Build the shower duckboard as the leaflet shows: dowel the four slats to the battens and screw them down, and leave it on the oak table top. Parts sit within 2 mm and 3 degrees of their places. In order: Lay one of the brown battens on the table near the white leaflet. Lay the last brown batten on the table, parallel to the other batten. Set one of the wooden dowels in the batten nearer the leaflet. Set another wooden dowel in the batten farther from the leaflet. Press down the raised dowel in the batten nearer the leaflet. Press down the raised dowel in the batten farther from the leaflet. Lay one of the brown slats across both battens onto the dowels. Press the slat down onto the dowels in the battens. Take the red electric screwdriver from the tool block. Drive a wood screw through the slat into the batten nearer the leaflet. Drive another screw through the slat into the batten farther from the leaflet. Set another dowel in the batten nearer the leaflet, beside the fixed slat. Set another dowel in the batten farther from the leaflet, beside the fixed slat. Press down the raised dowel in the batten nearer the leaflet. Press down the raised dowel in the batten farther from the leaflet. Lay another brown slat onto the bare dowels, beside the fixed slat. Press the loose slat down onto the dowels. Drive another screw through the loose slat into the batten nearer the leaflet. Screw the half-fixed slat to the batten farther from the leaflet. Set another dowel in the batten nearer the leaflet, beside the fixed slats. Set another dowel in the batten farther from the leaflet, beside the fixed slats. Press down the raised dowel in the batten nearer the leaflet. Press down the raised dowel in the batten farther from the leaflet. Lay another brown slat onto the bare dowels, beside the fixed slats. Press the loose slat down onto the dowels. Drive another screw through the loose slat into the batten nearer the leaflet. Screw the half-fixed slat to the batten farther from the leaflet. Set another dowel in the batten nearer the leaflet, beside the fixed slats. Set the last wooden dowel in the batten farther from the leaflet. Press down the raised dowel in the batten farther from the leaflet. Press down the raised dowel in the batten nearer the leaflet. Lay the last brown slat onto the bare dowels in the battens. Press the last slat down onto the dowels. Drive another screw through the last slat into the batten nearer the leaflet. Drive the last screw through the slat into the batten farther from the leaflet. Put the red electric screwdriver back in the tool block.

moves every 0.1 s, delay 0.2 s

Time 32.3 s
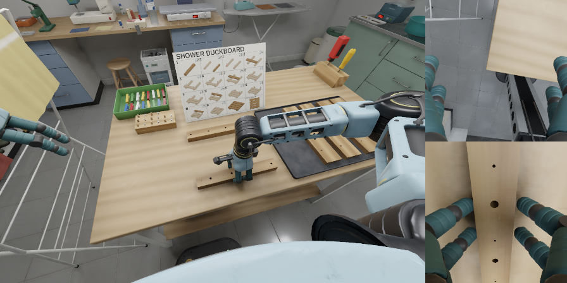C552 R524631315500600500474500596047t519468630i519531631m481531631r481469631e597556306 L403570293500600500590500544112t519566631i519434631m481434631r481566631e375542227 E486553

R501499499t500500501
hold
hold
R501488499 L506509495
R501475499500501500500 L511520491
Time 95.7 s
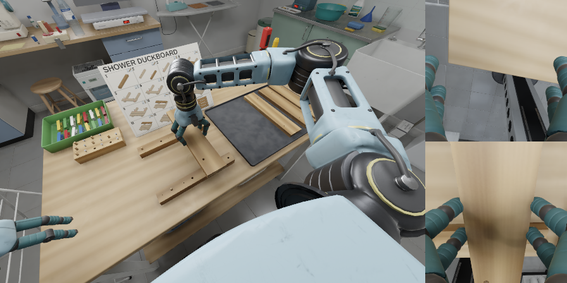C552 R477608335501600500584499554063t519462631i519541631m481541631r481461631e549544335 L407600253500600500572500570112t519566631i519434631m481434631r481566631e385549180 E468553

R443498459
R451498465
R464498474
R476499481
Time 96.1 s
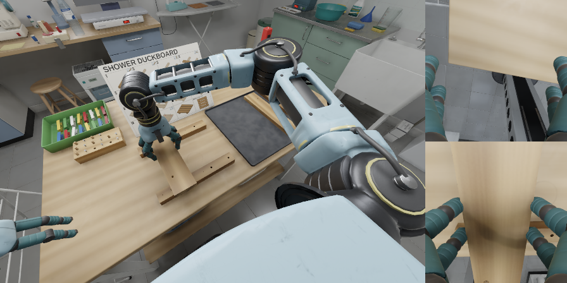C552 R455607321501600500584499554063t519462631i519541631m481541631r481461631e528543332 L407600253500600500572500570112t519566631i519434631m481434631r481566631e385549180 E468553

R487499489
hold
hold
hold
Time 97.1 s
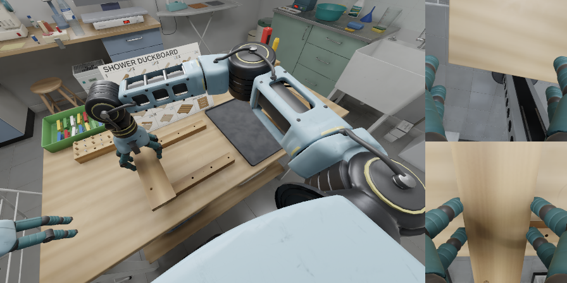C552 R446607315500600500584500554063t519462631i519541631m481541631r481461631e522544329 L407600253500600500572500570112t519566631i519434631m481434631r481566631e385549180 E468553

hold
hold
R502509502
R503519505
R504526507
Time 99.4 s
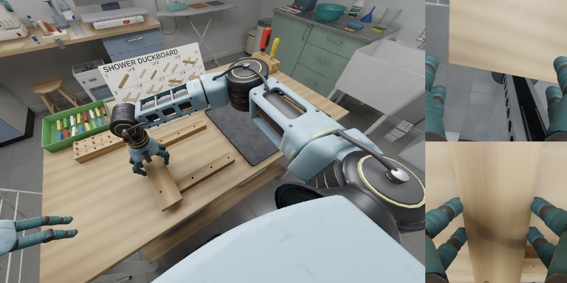C552 R448624318500600500584500554063t519462631i519541631m481541631r481461631e522552330 L407600253500600500572500570112t519566631i519434631m481434631r481566631e385549180 E468553

Rt500507499i500488499m500488499r500511499
Rt500499500i500501500m500501500r500499500
Rt500497500i500503500m500503500r500497500
Rt500496500i500505500m500505500r500496500
Rt500494500i500506500m500506500r500494500
Ri500503500m500503500
Rt500498500r500498500
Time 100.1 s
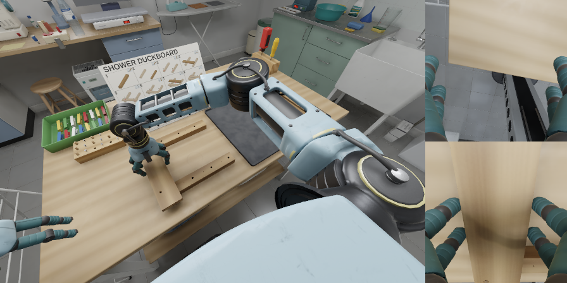C552 R448624318500600500584500554072t519457631i519545631m481545631r481457631e522552330 L407600253500600500572500570112t519566631i519434631m481434631r481566631e385549180 E468553

Ri500499500m500499500
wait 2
R501494499
R502488499
R502484498
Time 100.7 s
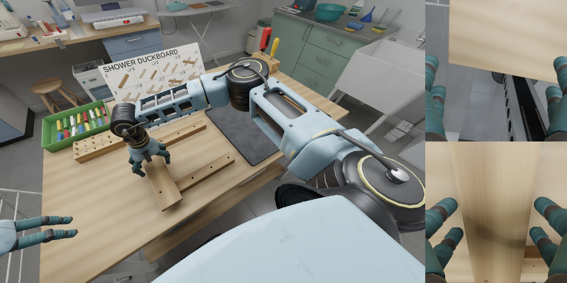C552 R448624318500600500584500554077t519453631i519546631m481546631r481454631e522552330 L407600253500600500572500570112t519566631i519434631m481434631r481566631e385549180 E468553

R504483496
R507486491
R511490487
R515494481500499500500
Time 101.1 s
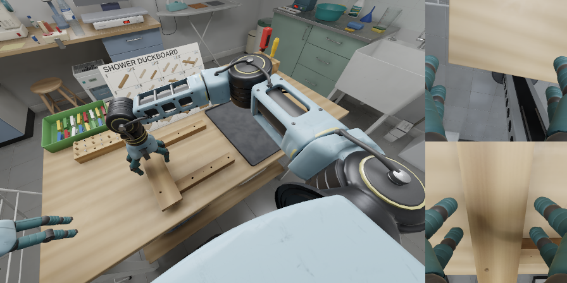C552 R448619317500600500584500554077t519453631i519546631m481546631r481454631e522550330 L407600253500600500572500570112t519566631i519434631m481434631r481566631e385549180 E468553

R518498477t500507501i500494500m500495500r500505500
R520500474t500513501i500488500m500488500r500511500
R521500473t500512500i500488500r500512500
R520500474t500511500i500488500m500489500r500511500
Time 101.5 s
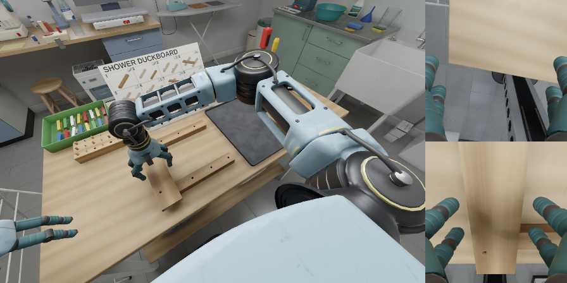C552 R453617311500600501584500554070t519457631i519543631m481544631r481456631e525548331 L407600253500600500572500570112t519566631i519434631m481434631r481566631e385549180 E468553

R519500476t500511500i500488500m500488500r500512500e504496501
R516500479t500505500i500493500m500489500r500511500e504495501
R514500482t500505500i500495500m500495500r500505500
R512502485t500504499i500496499m500496499r500504499
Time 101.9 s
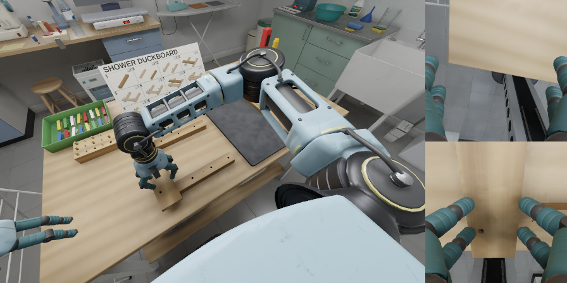C552 R460617301500600501584500555039t519473631i519528631m481528631r481472631e529547332 L407600253500600500572500570112t519566631i519434631m481434631r481566631e385549180 E468553

R510503489t500512497i500484496m500485496r500515496
R507506492t500504499i500494499m500494499r500507499
R505507494t500497501i500502501m500502501r500498501
R503507497i500506502
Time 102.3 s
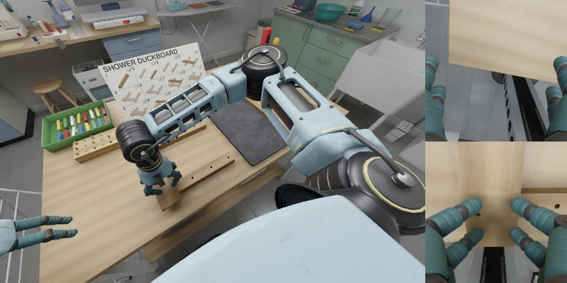C552 R463618297500600501584500554022t519481630i519519629m481519630r481481630e529546333 L407600253500600500572500570112t519566631i519434631m481434631r481566631e385549180 E468553

R502507498r500495501
R502507500t500499500m500502500
R501509500
R501509500
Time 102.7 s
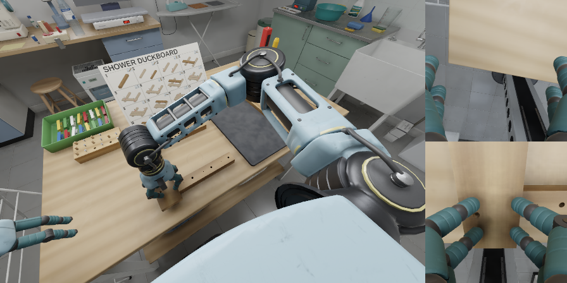C552 R464621296500600500584500555031t519476631i519523631m481524631r481476631e529548333 L407600253500600500572500570112t519566631i519434631m481434631r481566631e385549180 E468553

R501511500
R501513500
R501514501r500499500
R501513501
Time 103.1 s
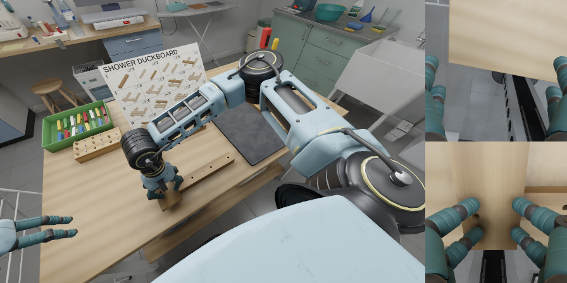C552 R463623297500600501584500555032t519476631i519524631m481524631r481477631e528549333 L407600253500600500572500570112t519566631i519434631m481434631r481566631e384549181 E468553

Ri500500501
hold
Rt500501500i500497500m500496499r500504499
Rt500506499i500490498m500489498r500510498
R501510501t500508498i500487497m500486496r500513496
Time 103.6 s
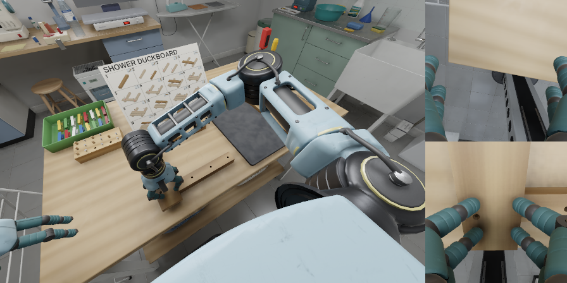C552 R463623297499600502584500554032t519477630i519524630m481524631r481477630e527549333 L407600253500600500572500570112t519566631i519434631m481434631r481566631e384549181 E468553

R502502501t500505499i500491498m500493498r500507498
R502492502t500499501i500500501m500505501r500495501
R499483508499500499500t500494502i500510503m500513503r500487503
R492477514501500501500r500488503
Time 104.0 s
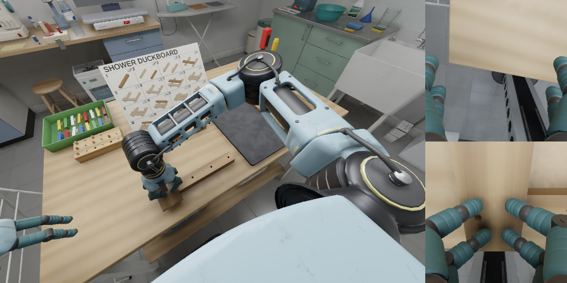C552 R464623296499600501584500555021t519480629i519517628m481515628r481486628e529549333 L407600253500600500572500570112t519566631i519434631m481434631r481566631e385549180 E468553

R481481529504500503500
R470488544507500505500t500500501i500499500m500500501r500500501
R462494556509500505500t500505499i500491498m500492498r500508498
R459497561510500506500t500502500i500499500m500499500r500501500
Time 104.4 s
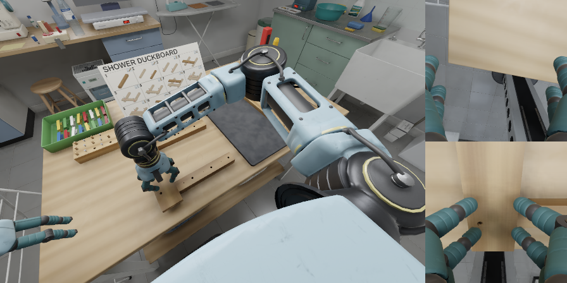C552 R459617303497600503584500555036t519474631i519526631m481526631r481475631e529547333 L407600253500600500572500570112t519566631i519434631m481434631r481566631e385549180 E468553

R458498563510500507500
R459498562510500507500m500503501
R461498557510500507500
R464499550510500506500
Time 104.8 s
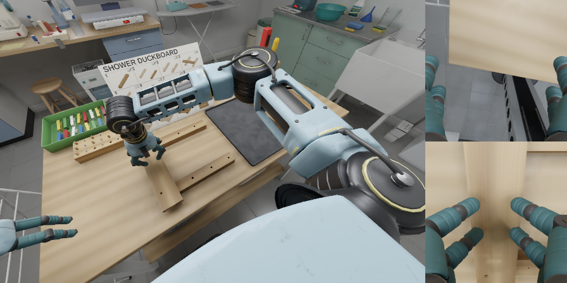C552 R442616327490598514584500555031t519476631i519523631m481524631r481477631e522547330 L407600253500600500572500570112t519566631i519434631m481434631r481566631e385549180 E468553

R471501539508500505500
R479503529506500504500
R489507516
R496511507
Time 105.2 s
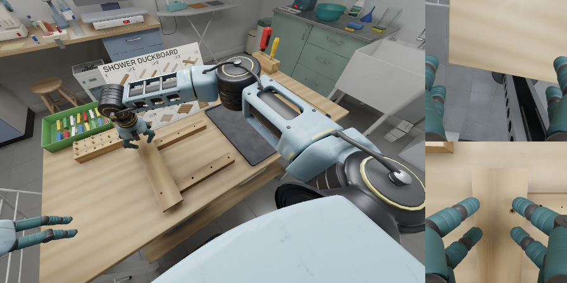C552 R432616341486597522584500555032t519476631i519524631m481524631r481476631e516549327 L407600253500600500572500570112t519566631i519434631m481434631r481566631e385549180 E468553

R500512502
R501511500
R501510500501500501500
R501511500
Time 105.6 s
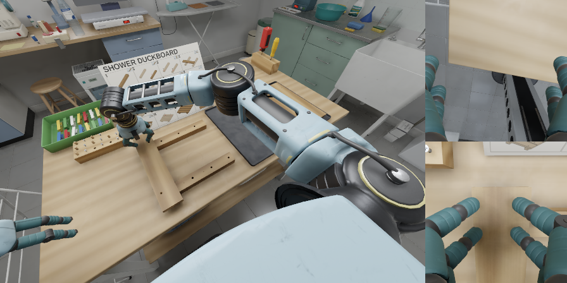C552 R429620344484596524584500555032t519476631i519524631m481524631r481477631e513552325 L407600253500600500572500570112t519566631i519434631m481434631r481566631e385549180 E468553

R501513501
R501513501
R502512501r500498501
Rr500498502
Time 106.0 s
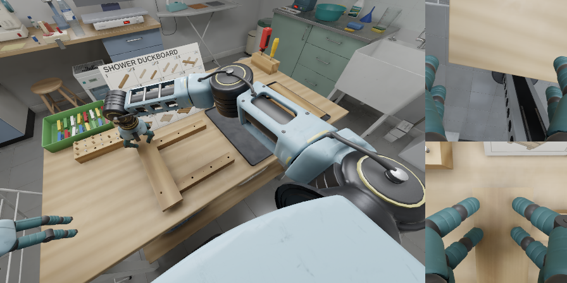C552 R428622345483595525584501554032t519476631i519524631m481524631r481477630e512553326 L407600253500600500572500570112t519566631i519434631m481434631r481566631e385549180 E468553

Rr500497502
hold
Rr500497503
R502508500t500498500i500502500m500502501r500494503
R501500500
R502491499r500493503
R507480499500500499500m500503501r500492503
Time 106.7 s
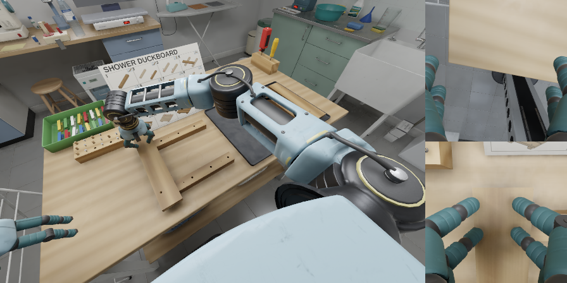C552 R428622345483596524584501554034t519475631i519525631m481524631r481477630e512553326 L407600253500600500572500570112t519566631i519434631m481434631r481566631e384549181 E468553

R517470499499501499500m500501500r500496501e514479508
R535464499498502499500r500501499
R552464499496503498500r500503498
R564465500494504497500
